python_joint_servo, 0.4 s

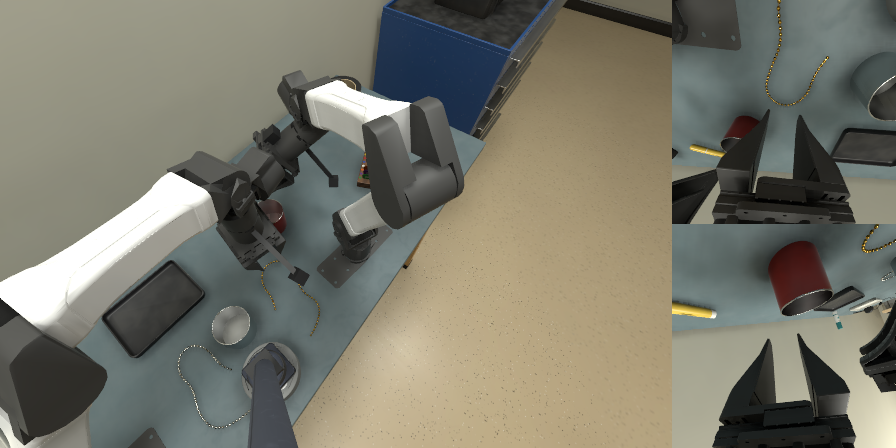R joints -16 -26 138 50 39 -57, 278 -247 951, 40 70 -59, -80 58 14, 34. L joints 76 37 64 73 97 69, 146 -130 929, 13 -6 -99, 12 99 -5, 36. Camera -114 -49 1479, 35 -37 -86, -73 -69 0
right.servo_j([-0.272, -0.462, 2.410, 0.869, 0.677, -0.988])
right.gripper.move(0.034)
left.servo_j([1.324, 0.644, 1.122, 1.281, 1.686, 1.203])
left.gripper.move(0.036)

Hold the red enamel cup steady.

right.servo_j([-0.306, -0.529, 2.506, 0.802, 0.587, -1.089])
left.servo_j([1.378, 0.778, 0.959, 1.293, 1.692, 1.238])
